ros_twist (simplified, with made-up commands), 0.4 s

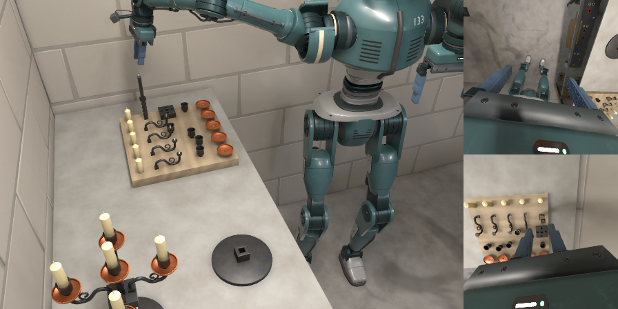R -121 -754 1139, -1 -23 -97, -93 -36 9, 32. L 417 -4 1257, 0 0 -100, 0 -100 0, 110. Base. Camera 1214 -563 1780, -77 7 -63, 10 99 -2

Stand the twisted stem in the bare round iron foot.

right_twist: {linear: {x: -0.029, y: 0.013, z: -0.084}, angular: {x: -0.05, y: -0.23, z: -0.38}}
right_gripper: {position: 0.032}
left_twist: {linear: {x: 0.000, y: 0.000, z: 0.000}, angular: {x: 0.00, y: 0.00, z: 0.00}}
left_gripper: {position: 0.110}
cmd_vel: {linear: {x: 0.000, y: 0.000}, angular: {z: 0.000}}
